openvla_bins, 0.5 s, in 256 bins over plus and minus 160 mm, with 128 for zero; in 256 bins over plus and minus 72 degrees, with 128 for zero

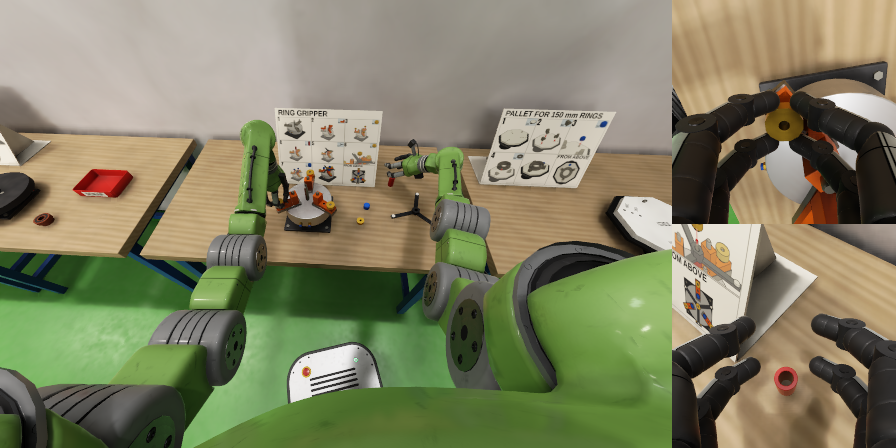R 238 -239 924, -47 -18 86, 80 -50 34, 40, tips 18 -28 147, 18 28 147, -18 28 146, -18 -28 147. L -199 -80 778, 0 56 83, 25 -80 54, 7, tips 19 11 146, 18 -11 147, -18 -11 147, -18 12 147. Base. Camera 739, 0 -56 -83

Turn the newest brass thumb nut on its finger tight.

128 128 128 128 128 128 81 128 128 128 128 128 128 128 128 128 128 128 128 128 128 128 128 140 145 39 128 133 129 128 123 128 128 121 128 128 134 128 128 128 128
